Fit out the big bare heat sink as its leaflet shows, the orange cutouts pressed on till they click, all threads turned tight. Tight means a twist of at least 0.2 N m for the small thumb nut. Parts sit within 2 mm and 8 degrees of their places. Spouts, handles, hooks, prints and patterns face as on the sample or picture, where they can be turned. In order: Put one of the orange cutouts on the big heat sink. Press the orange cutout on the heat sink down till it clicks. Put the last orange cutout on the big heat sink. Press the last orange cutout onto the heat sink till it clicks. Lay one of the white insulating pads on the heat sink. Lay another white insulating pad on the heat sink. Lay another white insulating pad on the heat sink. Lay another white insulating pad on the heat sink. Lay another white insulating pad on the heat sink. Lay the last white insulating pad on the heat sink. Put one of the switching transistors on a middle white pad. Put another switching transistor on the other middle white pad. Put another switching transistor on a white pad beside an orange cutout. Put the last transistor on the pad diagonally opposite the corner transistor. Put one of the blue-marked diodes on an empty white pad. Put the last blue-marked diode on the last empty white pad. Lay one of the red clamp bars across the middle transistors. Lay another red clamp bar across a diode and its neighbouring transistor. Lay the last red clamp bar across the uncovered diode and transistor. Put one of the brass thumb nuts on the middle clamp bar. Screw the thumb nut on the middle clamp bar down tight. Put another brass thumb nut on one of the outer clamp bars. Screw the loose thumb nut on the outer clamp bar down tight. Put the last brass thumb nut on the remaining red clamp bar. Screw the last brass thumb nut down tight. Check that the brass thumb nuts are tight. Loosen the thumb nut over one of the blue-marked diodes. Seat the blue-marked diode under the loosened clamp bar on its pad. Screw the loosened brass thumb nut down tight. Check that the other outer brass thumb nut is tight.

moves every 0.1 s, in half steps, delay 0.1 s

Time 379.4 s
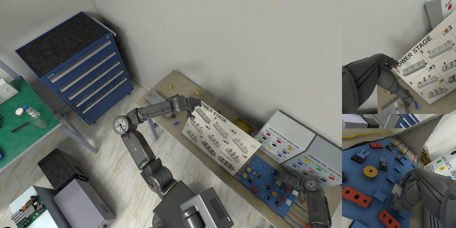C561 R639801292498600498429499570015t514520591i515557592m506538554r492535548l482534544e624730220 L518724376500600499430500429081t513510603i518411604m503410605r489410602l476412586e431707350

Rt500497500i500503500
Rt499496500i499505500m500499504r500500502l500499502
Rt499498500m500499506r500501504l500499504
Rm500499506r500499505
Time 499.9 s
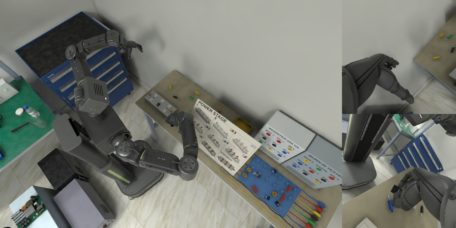C561 R483780385505599511408500539008t515524591i515552591m506537554r491536548l482535544e503723301 L427724490500600499419499441081t513510603i518411604m503410605r489410602l476412586e337707478

B497555492
B497551492
B498547493
B498543493
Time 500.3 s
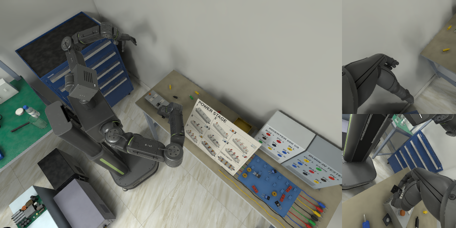C561 R471780399505599511409500541008t515524591i515552591m506537554r491536548l482535544e487723316 L417724505500600499418500443081t513510603i518411604m503410605r489410602l476412586e326707497

B498538494
B498533495
B499527496
B499522497
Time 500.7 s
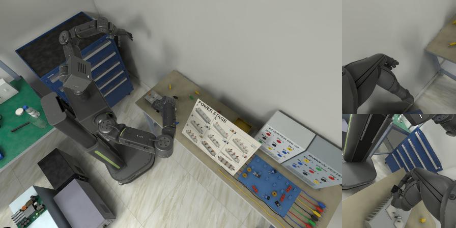C561 R460780412505599511410500543008t515524591i515552591m506537554r491536548l482535544e477723327 L408724519500600499417500445081t513510603i518411604m503410605r489410602l476412586e318707511

B499516498
B499511498
hold
hold
